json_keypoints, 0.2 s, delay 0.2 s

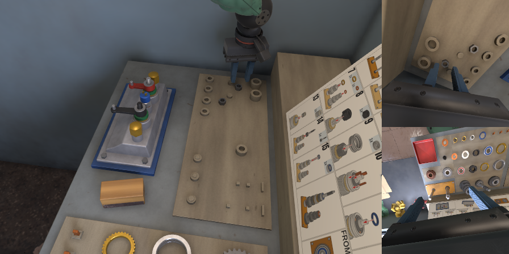R 633 -104 400, 0 0 -100, 0 100 0, 110. L 825 793 45, 0 0 -100, -98 -18 0, 31. Base. Camera 710 112 601, -2 65 -76, 100 6 2
{"right": {"points": [632.8, -104.1, 520.3, 632.6, -169.5, 400.5, 632.7, -39.5, 400.1]}, "left": {"points": [825.1, 792.2, 165.3, 799.8, 788.1, 45.4, 850.0, 797.5, 45.3]}, "base": [0.0, 0.0, 0.000]}

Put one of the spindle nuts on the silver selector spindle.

{"right": {"points": [633.5, -104.7, 519.9, 633.3, -170.0, 400.1, 633.4, -40.0, 399.7]}, "left": {"points": [802.2, 814.4, 165.6, 777.6, 809.9, 45.6, 827.1, 820.9, 45.7]}, "base": [0.0, 0.0, -0.024]}
